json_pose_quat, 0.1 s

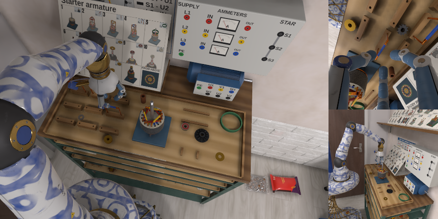R 474 94 142, -1 0 -100, 100 1 -1, 29, tips 0 -23 147, 20 11 146, -19 11 147. Base. Camera 120 -158 797, 48 7 -87, 22 -97 4
{"arm": {"position": [0.474, 0.094, 0.142], "rotation": [0.003, -0.703, -0.712, 0.001], "gripper": 0.029, "thumb": [0.000, -0.023, 0.147], "index": [0.020, 0.011, 0.146], "middle": [-0.019, 0.011, 0.147]}, "base": [0.000, 0.000, 0.000]}

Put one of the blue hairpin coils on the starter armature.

{"arm": {"position": [0.474, 0.094, 0.140], "rotation": [0.004, -0.704, -0.710, 0.002], "index": [0.020, 0.012, 0.146], "middle": [-0.019, 0.011, 0.146]}}
